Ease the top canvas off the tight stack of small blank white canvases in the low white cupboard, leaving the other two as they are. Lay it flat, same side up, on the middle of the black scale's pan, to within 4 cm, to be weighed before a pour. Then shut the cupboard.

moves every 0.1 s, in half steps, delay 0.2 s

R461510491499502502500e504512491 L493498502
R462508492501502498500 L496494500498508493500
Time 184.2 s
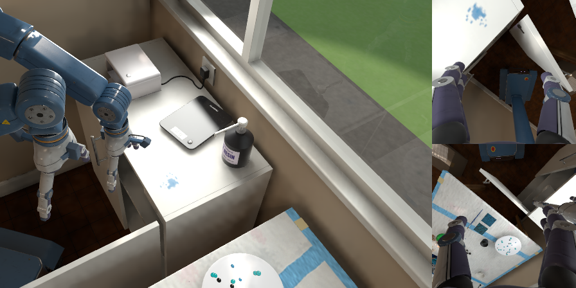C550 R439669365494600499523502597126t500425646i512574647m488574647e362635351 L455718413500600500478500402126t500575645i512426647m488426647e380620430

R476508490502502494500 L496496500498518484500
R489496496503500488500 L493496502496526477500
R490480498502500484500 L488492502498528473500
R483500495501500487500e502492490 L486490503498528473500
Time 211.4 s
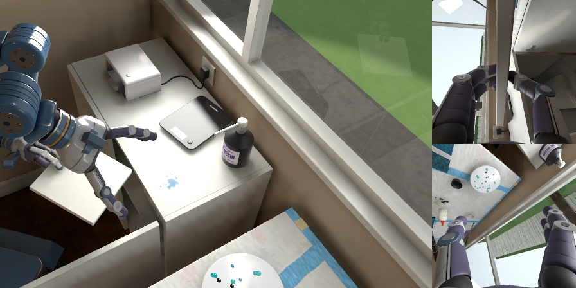C550 R476645357566575508521471594126t500425646i512574647m488574647e363639344 L410734420590515460486599506010t500513643i512486645m488486645e392655454

L558492566500480500500
L568490583500476500500
L566490582500476500500
L567490580500476500500
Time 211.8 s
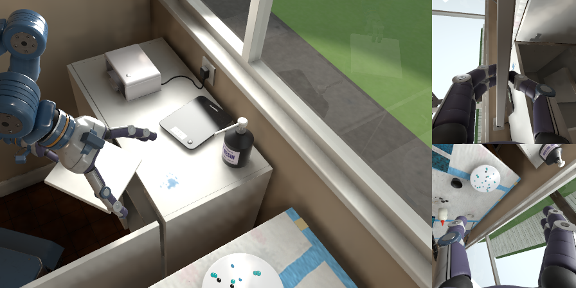C550 R476645357566574508521471594126t500425646i512574647m488574647e363639344 L420733431594516471485599505010t500513643i512486645m488486645e387651470

L568490578500476500500
L568492578501476503500
L568492578501476503500
L567494576500476500500
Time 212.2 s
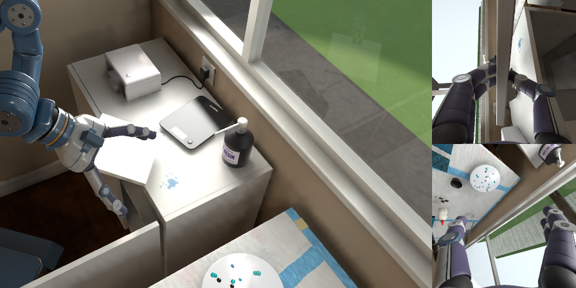C550 R476645357566574508521471594126t500425646i512574647m488574647e363639344 L436732448598516488484599502010t500513643i512486645m488486645e380647484

L565496569499478502500
L565498564501480503500
L564500562501482503500
L565502560500484504500
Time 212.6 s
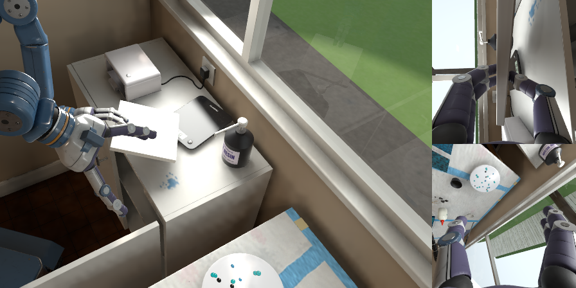C550 R476645357566574508521471594126t500425646i512574647m488574647e363639344 L452732464598518504482598498010t500513643i512486645m488486645e379644486

L563504557500484504500
L565504558501484503500
L564504555501484503500
L564506555500482504500
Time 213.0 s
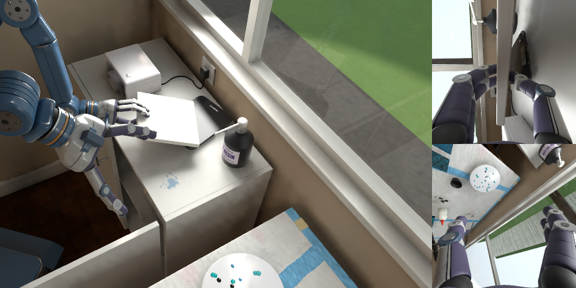C550 R476645357566574508521471594126t500425646i512574647m488574647e363639344 L467734477597520516480598496010t500513643i512486645m488486645e381645482

L562506555500482504500
L562504555501484503500
L559504551501484503500
L535500531
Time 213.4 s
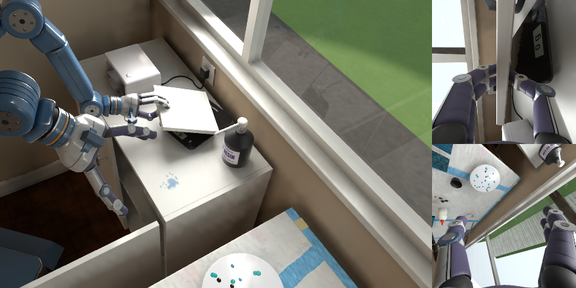C550 R476645357566574508521471594126t500425646i512574647m488574647e363639344 L482736489593523528478597493010t500513643i512486645m488486645e385649476

hold
L496496500
hold
Lt500487495i500514494m500514494
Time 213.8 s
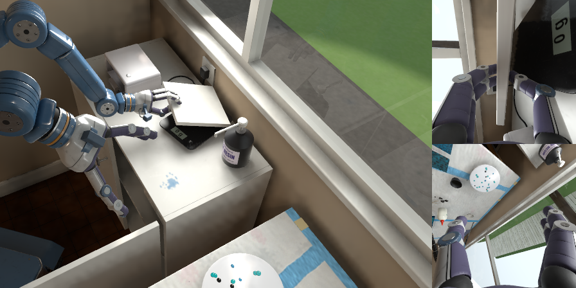C550 R476645357566574508521471594126t500425646i512574647m488574647e363639344 L487736493592524532477597492010t500513643i512486645m488486645e386652474

L495502502499500504500t500496498i500505498m500505498
L493506502498500506500t500501500i500499500m500499500
R470502499 L492506503500498506500t500501500i500499500m500499500
L492508503499498508500
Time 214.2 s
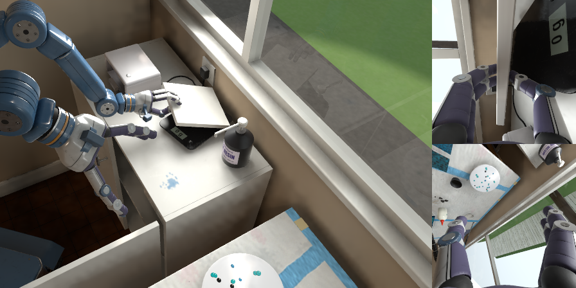C550 R476644357566574508521471594126t500425646i512574647m488574647e363639344 L487737492591527531475596491012t500515644i512486645m488486645e386652474

L493506502499500508500t500500499i500499500m500499500
L495508502497500507500t500502500i500497500m500497500
L496508505496500511500
L494506504496500516500t500504500i500496500m500496500
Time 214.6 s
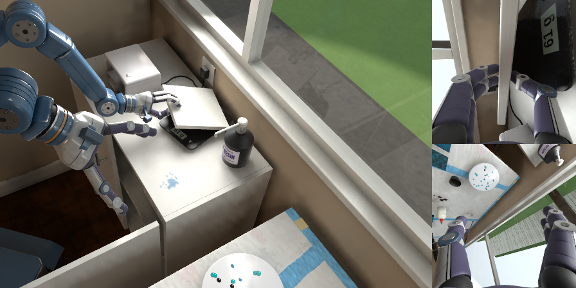C550 R476643357567574508520471594126t500425646i512574647m488574647e362638344 L486740492589532531470595489016t500517644i512484645m488484645e386652474

L494504504495500517500t500506501i500496501m500495501
L492506503495500519500t500509501i500494501m500494501
L494506504495500519500t500508501i500494501m500494501
L496506505495498519500t500508501i500494501m500494501
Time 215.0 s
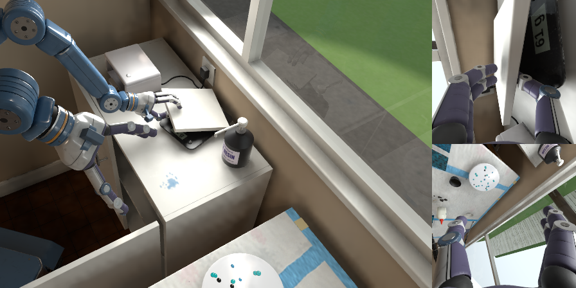C550 R476643357567574508520471594126t500425646i512574647m488574647e362638344 L486742492585544529458590485028t500524645i512479646m488479646e386649475

L493506506495498519500t500506500
L491504505493500517500t500505500i500496500m500497500
L486502503495500513500m500498500
L480500501t500501500i500498500
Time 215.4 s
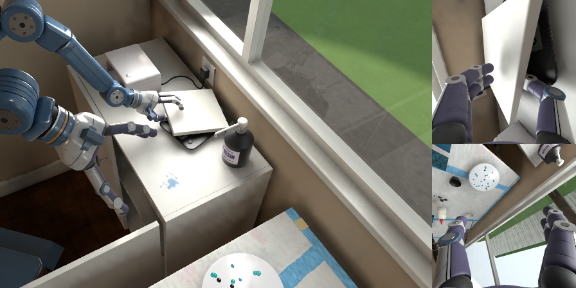C550 R476644357567574508520471594126t500425646i512574647m488574647e362638344 L486745492578557527446582481042t500533645i512474647m488473647e385648475

L473500498500500504500t500500501
L469500496t500499500
L471498497t500499500
L471496497500498500500t500500501i500499500m500498500
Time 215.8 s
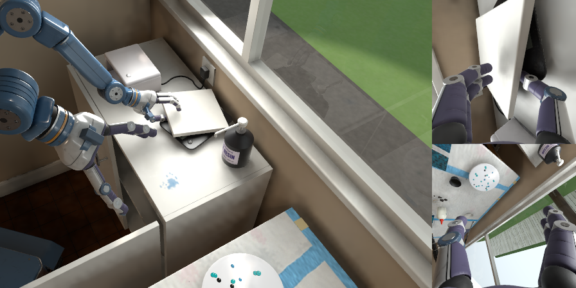C550 R476643357567574508520471594126t500425646i512574647m488574647e362638344 L482745491576560526443580480042t500532646i512472646m488472647e384645476

L471490497t500500501
L471486497501500498500t500501500i500497500m500497500
L471478497
L473476498501500498500
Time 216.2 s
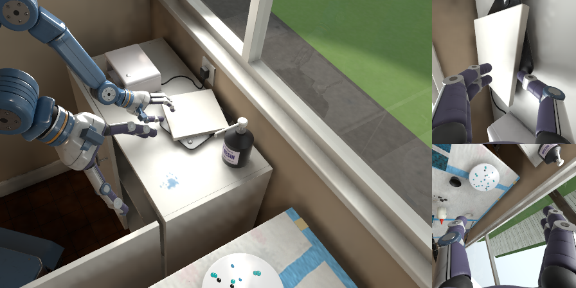C550 R476643357567574508520471594126t500425646i512574647m488574647e362638344 L477744489576559526444580480044t500532646i512471646m488471647e381642479

L482482502
L490492503
hold
hold
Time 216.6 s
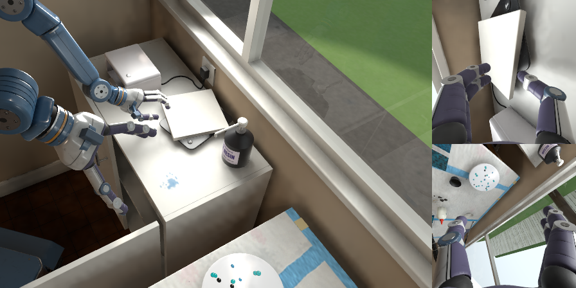C550 R476643357567574508520471594126t500425646i512574647m488574647e362638344 L474741488577559526445581480046t500532646i512469646m488469647e379639481

hold
hold
L493496508
hold
hold
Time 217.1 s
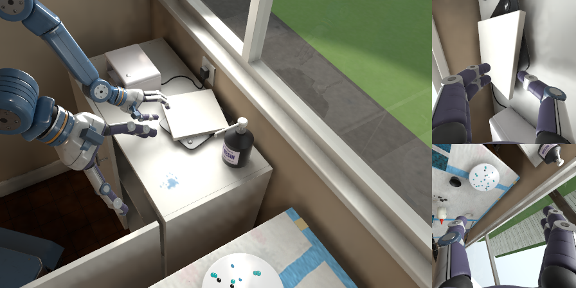C550 R476643357567574508520471594126t500425646i512574647m488574647e362638344 L474741488577559526445581480046t500532646i512469646m488469647e379639482

hold
L491482462501510498500t500503500i500496500m500496500
L485468419500522496500t500506500i500494500m500494500
L483462401500526494500t500506500i500493500m500493500
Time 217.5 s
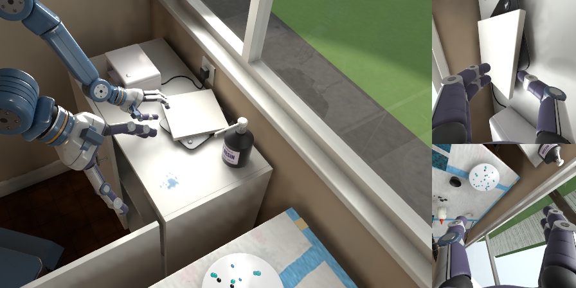C550 R476643358567574508520471594126t500425646i512574647m488574647e362638344 L474740485578558524444581482047t500533646i512469646m488469647e379638481

L484464399500528496500t500505500
L485466397500528496500t500506500i500494500m500494500
L486470400498528495500t500505500i500495500m500494500
L487476398498528495500t500507500i500493500m500493500
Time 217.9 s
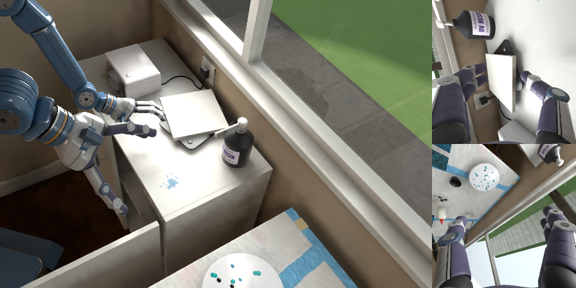C550 R476643357567574508520471594126t500425646i512574647m488574647e362638344 L471732462583555508445583493060t500539646i512462646m488462647e378630473

L487482396498530495500
L486492393498530495500t500507500i500493500m500493500
L486500393498530495500
L487504392498530495500t500507500i500493500m500493500
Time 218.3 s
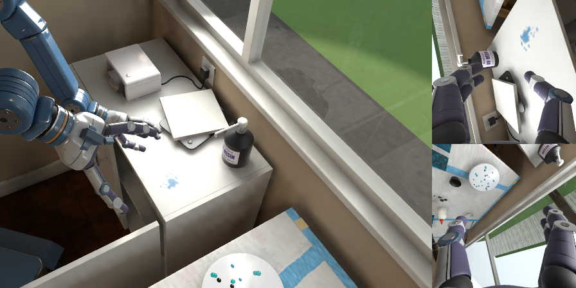C550 R476643357567574508520471594126t500425646i512574647m488574647e362638344 L469729438585552490448585504074t500546646i512455647m488455647e380626460

L486506393498530495500m500495500
L487506392498530495500t500507500i500493500m500493500
L488504390498530495500t500504500
L487506392498530495500t500507500i500493500m500493500
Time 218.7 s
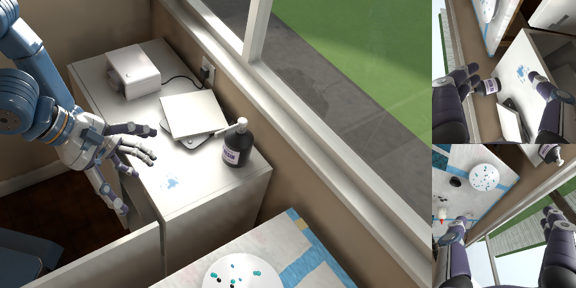C550 R476643357567574508520471594126t500425646i512574647m488574647e362638344 L467730414582549471453587514088t500553646i512448647m488448647e382627442

L486506389498532495500t500504500i500496500m500496500
L487506392497530497500t500508500i500493500m500493500
L488504390498530495500t500504500i500496500m500496500
L488504390498530495500t500508500i500492500m500492500
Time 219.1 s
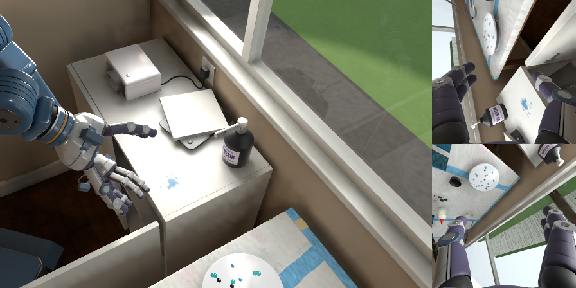C550 R476643357567574508520471594126t500425646i512574647m488574647e362638344 L465732390576547454459588522101t500559646i512442647m488442647e382631426

L486504389498530495500t500504500i500496500m500496500
L485506391498530495500t500508500i500492500m500492500
L488510401497528497500t500503500i500496500m500496500
L491524430497520497500t500506500i500493500m500494500
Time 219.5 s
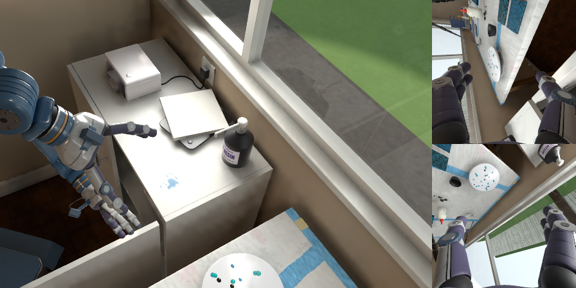C550 R476643357567574508520471594126t500425646i512574647m488574647e362638344 L462734366566544438468590530115t500567646i512435647m488435647e380637413

L492542465498510499500
L494554489498504499500t500505500i500495500m500495500
L494554498
L496536500
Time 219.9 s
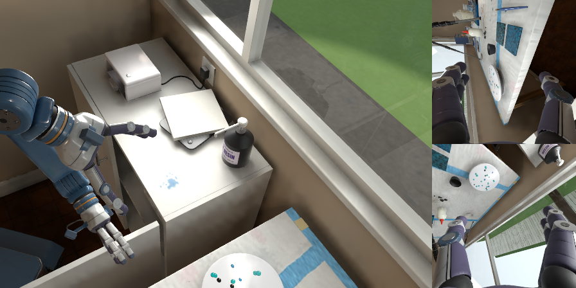C550 R476643357567574508520471594126t500425646i512574647m488574647e362638344 L461742356560542432472591532126t500573646i512427647m488428647e382647410

hold
hold
hold
hold
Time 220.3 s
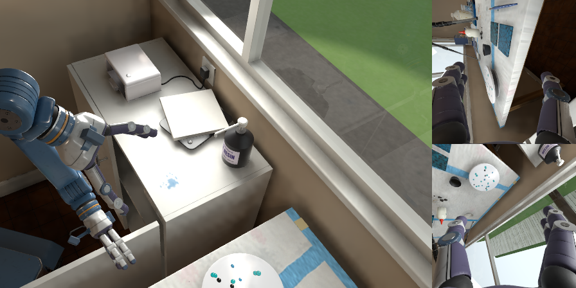C550 R476643357567574508520471594126t500425646i512574647m488574647e362638344 L462747356560542432472591532126t500575646i512426647m488426647e383652410

hold
L494498498
hold
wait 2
L484498502
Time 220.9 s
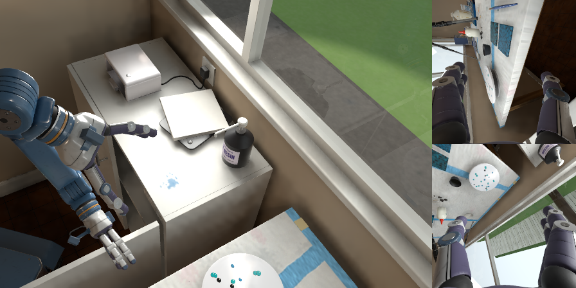C550 R476643357567574508520471594126t500425646i512574647m488574647e362638344 L462747356560542432472591532126t500575646i512426647m488426647e383652410

L475500509500498500500
L469498514500496500500
L466496515500496500500
L461500521500496500500t500502499
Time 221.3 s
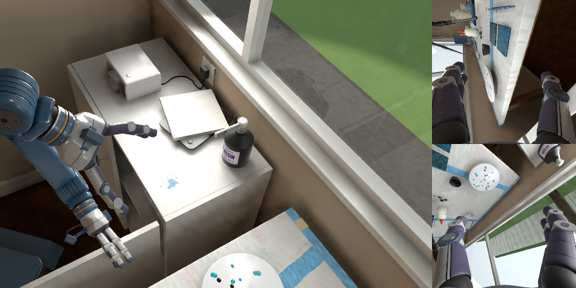C550 R476643357567574508520471594126t500425646i512574647m488574647e362638344 L458747358561542433472591531126t500574646i512426647m488426647e383650410

L457502528499494502500
L454502534499494502500t500504498
L452500539500494500500t500504498
L455498544500494500500
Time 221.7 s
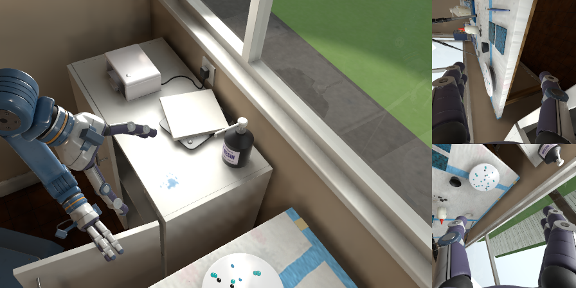C550 R476643357567574508520471594126t500425646i512574647m488574647e362638344 L451747364564542436470591530126t500574646i512426647m488426647e381646409

L456498551500492500500
L461500562500488500500
L464500570500484500500
L468500580498478499500
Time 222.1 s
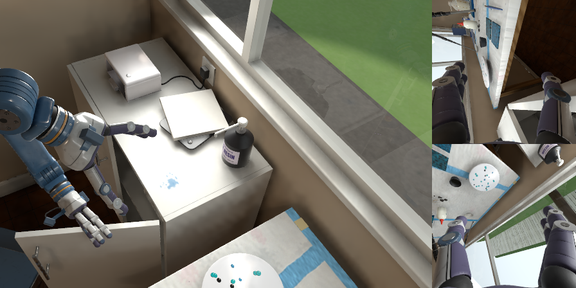C550 R476643357567574508520471594126t500425646i512574647m488574647e362638344 L443747375568542440469591528126t500576645i512426647m488426647e381643411

L476500587498474499500
L485500593500470500500t500499500
L492498596500468500500
L500498592500466500500
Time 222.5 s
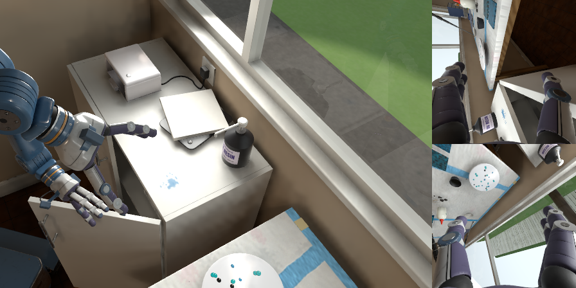C550 R476643357567574508520471594126t500425646i512574647m488574647e362638344 L438748394578542454464591521126t500576645i512426647m488426647e384641420

L507500591500464500500
L511500582500464500500
L513498576500466500500
L516498569502468501500t500501500
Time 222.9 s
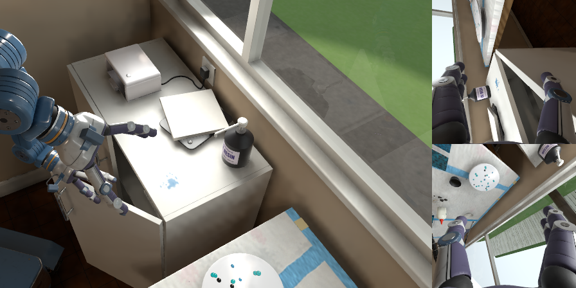C550 R476643357567574508520471594126t500425646i512574647m488574647e362638344 L440748414587542475459591511126t500575645i512426647m488426647e387641430

L519498566503470499500
L520498557501474498500
L520498553500476500500
L522498547500478500500
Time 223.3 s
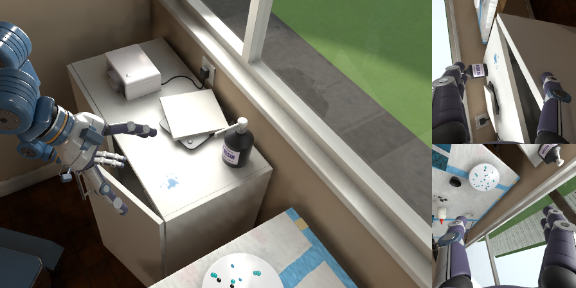C550 R476643357567574508520471594126t500425646i512574647m488574647e362638344 L445748428591542494458591502126t500576645i512426647m488426647e388641435

L522498543502480501500
L516498534502484501500t500499501
L513498527501488498500
L507498516501492498500t500499500
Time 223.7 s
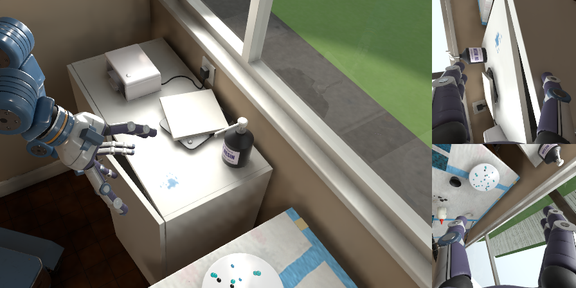C550 R476643357567574508520471594126t500425646i512574647m488574647e362638344 L450748438590543507458590496126t500576645i512426647m488426647e389641439

hold
L497498501
hold
L494496500
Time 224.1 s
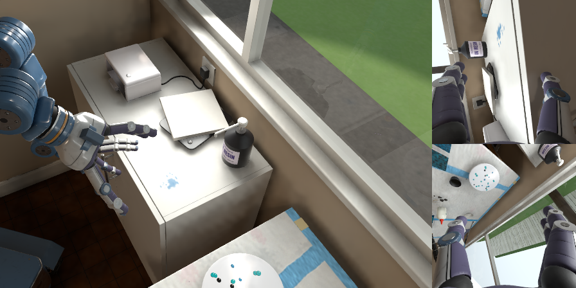C550 R476643357567574508520471594126t500425646i512574647m488574647e362638344 L451747440590542511458591495126t500575645i512426647m488426647e389642439

L475486488
L454474475
L446468468
L444468467
L446468468
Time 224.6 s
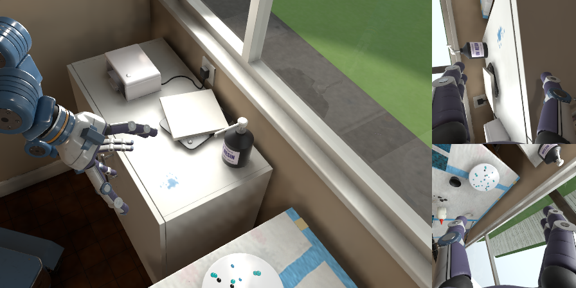C550 R476643358567574508520471594126t500425646i512574647m488574647e362638344 L445744436590542511458591495126t500575645i512426647m488426647e386637431

L452470470
L467482480
hold
hold
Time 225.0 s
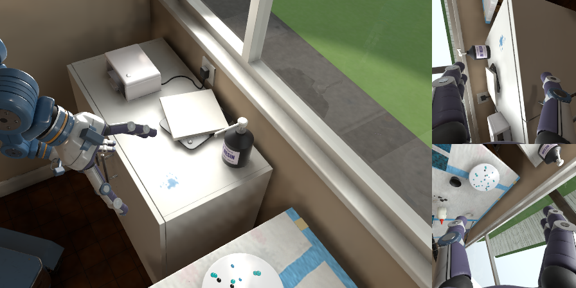C550 R476643357567574508520471594126t500425646i512574647m488574647e362638344 L434738429590542510458591495126t500575645i512426647m488426647e378632415

hold
hold
hold
hold
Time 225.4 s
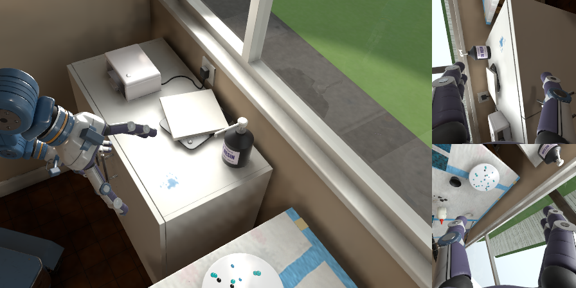C550 R476644358567574508520471594126t500425646i512574647m488574647e362638344 L434738429590542511458591495126t500575645i512426647m488426647e378632415

L496498500
hold
hold
hold
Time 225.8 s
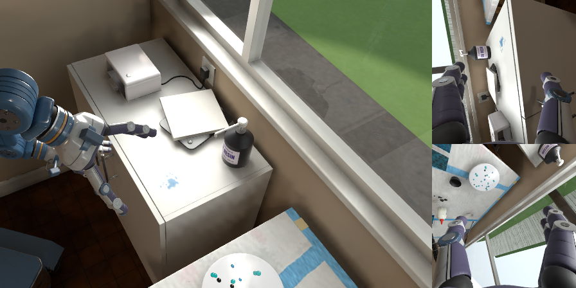C550 R476643357567574508520471594126t500425646i512574647m488574647e362638344 L434738429590542511458591495126t500575645i512426647m488426647e378632415

hold
hold
hold
hold
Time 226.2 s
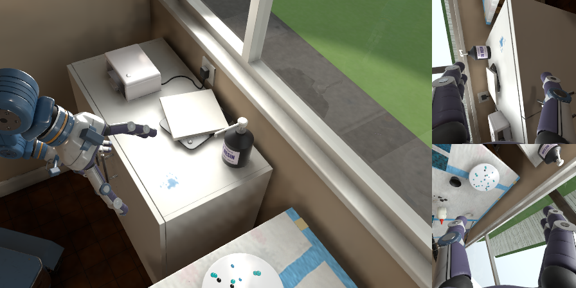C550 R476643357567574508520471594126t500425646i512574647m488574647e362638344 L434738429590542511458591495126t500575645i512426647m488426647e378632415

hold
hold
hold
hold
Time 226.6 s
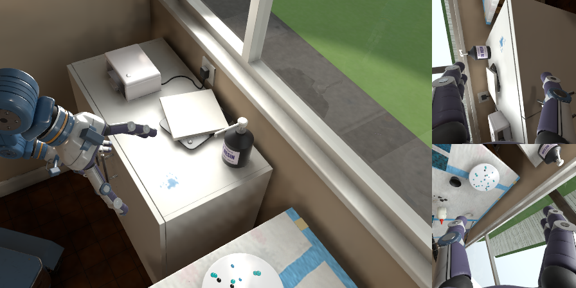C550 R476643357567574508520471594126t500425646i512574647m488574647e362638344 L434738429590542511458591495126t500575645i512426647m488426647e378632415

done
